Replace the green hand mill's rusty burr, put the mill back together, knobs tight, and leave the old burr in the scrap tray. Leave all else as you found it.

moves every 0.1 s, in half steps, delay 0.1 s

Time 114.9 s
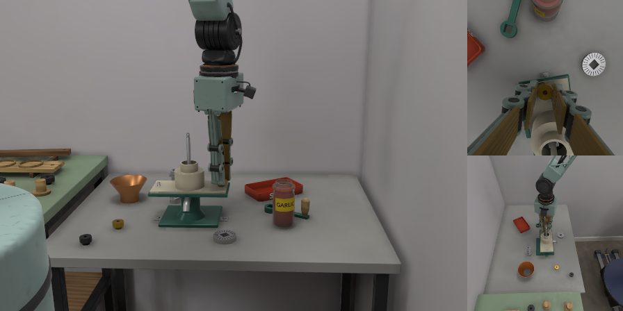C516 R490597557499600500479500402026e463415495

R500500500501418497500
R502500499500418500500
R502500499500418500500
R502500499500418500500
R500500500501416497500
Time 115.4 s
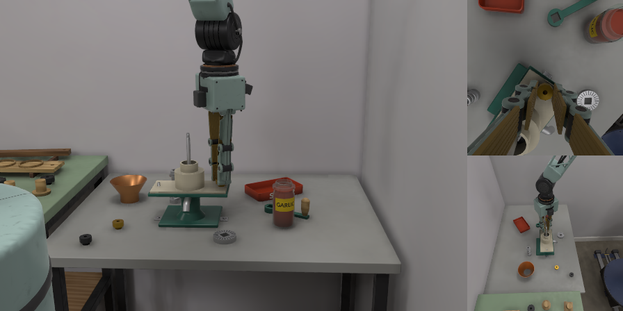C516 R490596557500600500553500415026e463415495

R502500499500418500511
R500500500498442501500
R500500500500476500500
hold
R500498500499500498500
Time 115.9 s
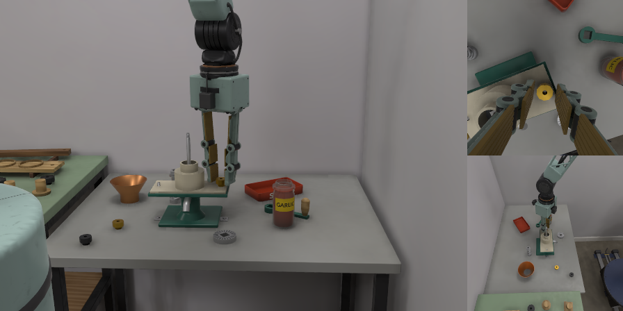C516 R490596557500600501583500445037e463415495

hold
R500500500
hold
hold
R500500500500536500500
R500500500500570500500
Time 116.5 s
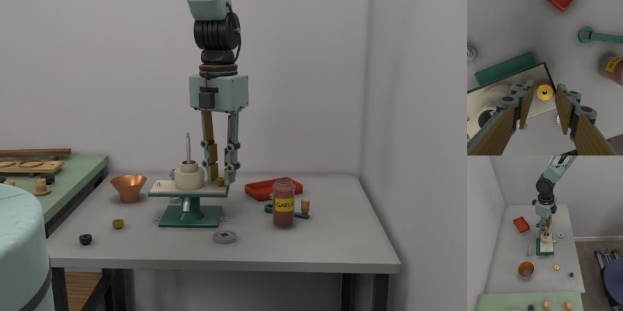C516 R490596557501600500582499443037e463415495

R500500500500584500500
R500500500500584500500
R500500500500584500500
R500500500500582500500
R500500500502582499500
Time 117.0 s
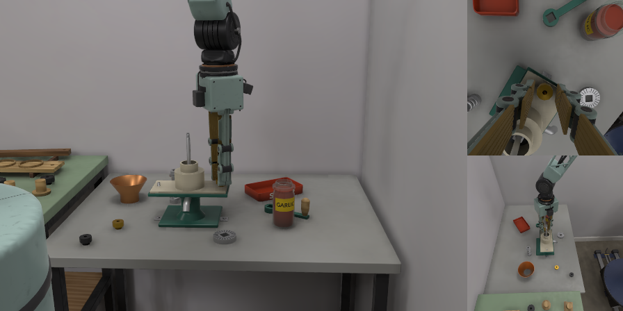C516 R490596557500600499518499402037e463415495

R500500500502582499500
R500500500500584500500
R500500500500584500500
R500500500500584500500
R500500500500582500500
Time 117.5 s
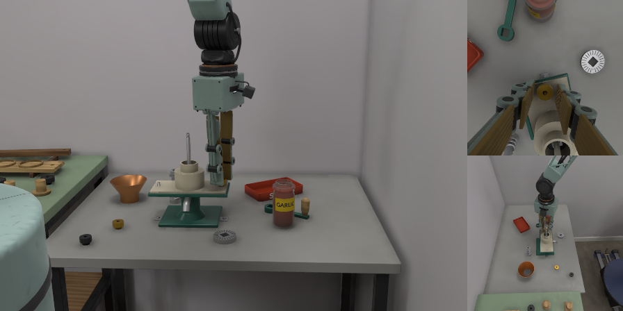C516 R490596557501600500443500418037e463415495

R500500500500582500500
R500500500500582500500
R500500500500584500500
R500500500500584500500
R500500500500584500500
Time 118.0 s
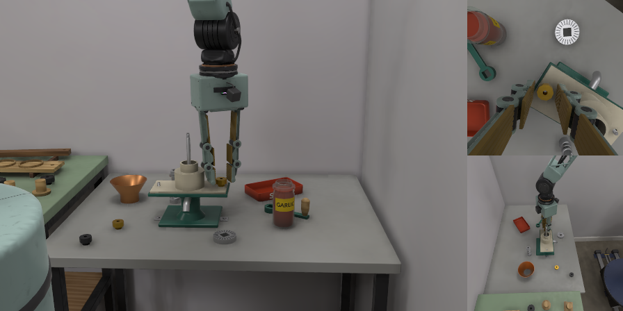C516 R490596557500600499402500481037e463415495

R500500500502582499500
R501500502502582499500
R502500511502584499500
R504500517500588500500
R500504504497588502500
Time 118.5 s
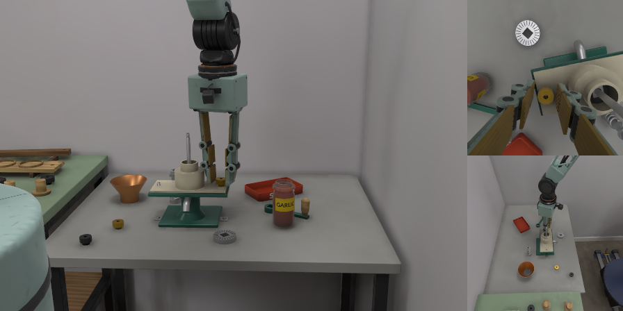C516 R490596557501600501416500555037e463414495

R501502497498584501500
R500500500500584500500
R500498500500584500500
R500500500500584500500
R500500500500582500500
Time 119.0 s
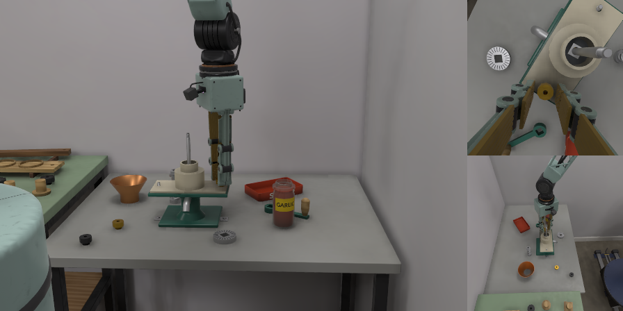C516 R490596557500600500481500598037e463415495

R500500500502582499500
R500500500502582499500
R500500500500584500500
R500500500501584502500
R500500500500582500500
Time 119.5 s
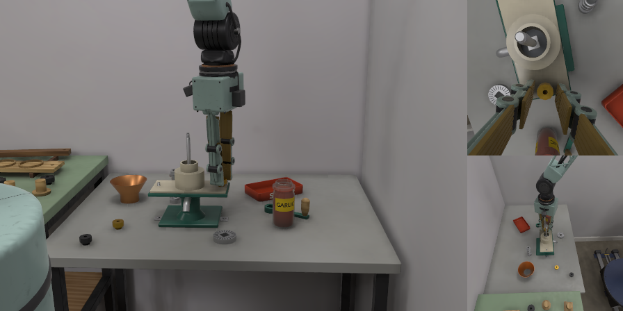C516 R490596557500600500556500583037e463415495

R500500500500582500500
R500500500500582500500
R502500499500582500500
R500500500500584500500
R498500501500584500500
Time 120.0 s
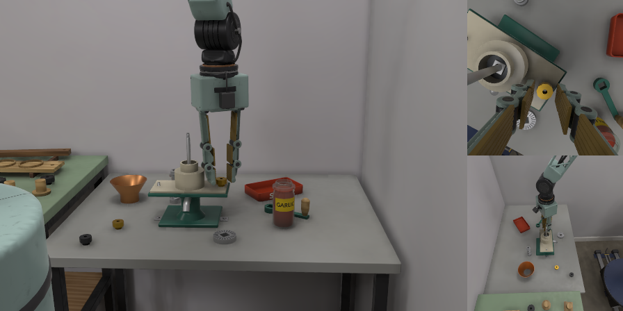C516 R490596557500600500598500520037e463415495

R500500500500572500500
R500500500500542500500
R503500508502514499463
hold
hold
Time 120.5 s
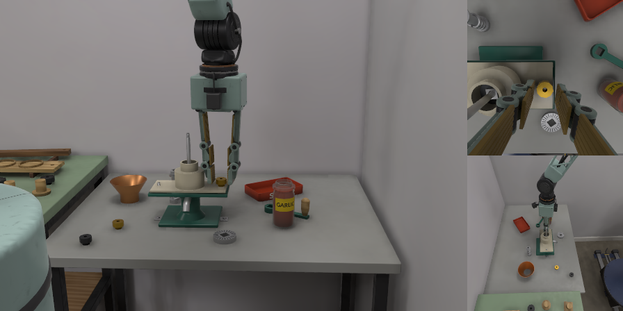C516 R490596556500600501598500479036e463415494

hold
hold
hold
hold
hold
R501500497500466500500
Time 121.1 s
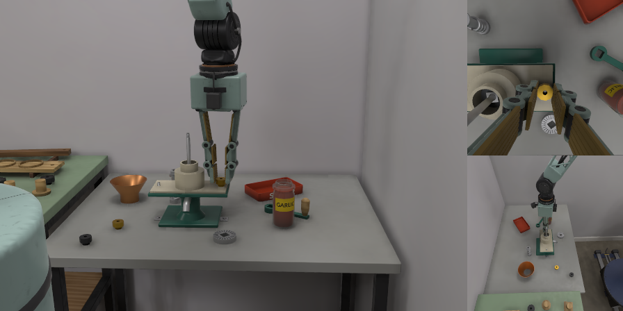C516 R490596557500600500598500478024e463415495

R501500497500430500500
R501500497500416500500
R502500499499416498500
R502500499499414498500
R502500499499414498500
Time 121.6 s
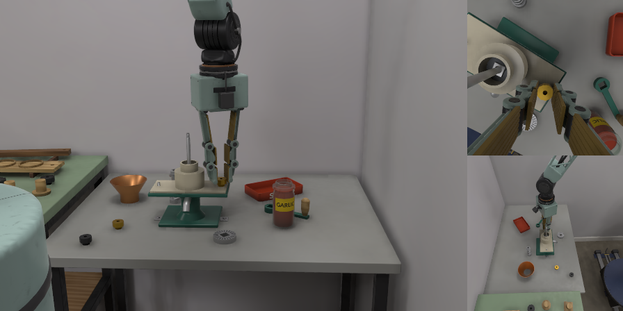C516 R489596557500600500584500555024e463415495

R502500499499416498500
R502500499499416498500
R502500499499414498500
R502500499499416498500
R502500499499416498500
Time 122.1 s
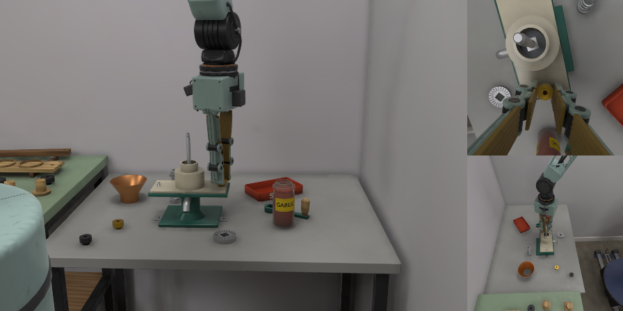C516 R489596557500600500529500596024e463415495

R502500499499416498500
R502500499500414500500
R502500499500414500500
R502500499499416498500
R502500499499416498500
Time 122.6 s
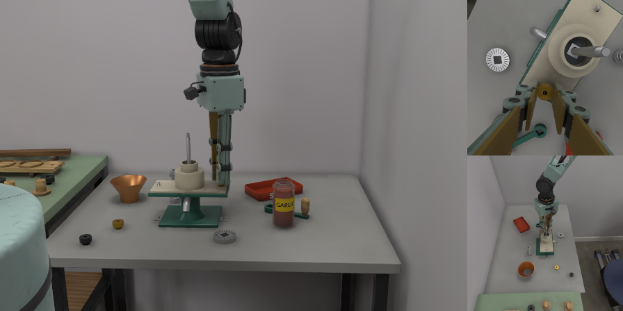C516 R489596557500600500453500588024e463415495

R503500501499416498500
R503500501500416500500
R503500501500416500500
R503500501499416498500
R501500502502416499500
